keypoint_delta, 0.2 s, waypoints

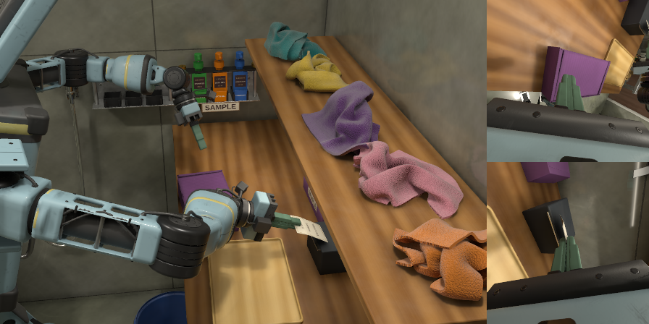R 132 816 1090, 92 34 18, 34 -94 5, 0. L -114 791 1435, 36 81 -46, 19 -54 -82, 0. Base. Camera 937, 0 51 86, 100 -1 0

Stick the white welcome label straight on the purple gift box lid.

R494495498498503500501495500 L500500500500498497499503504
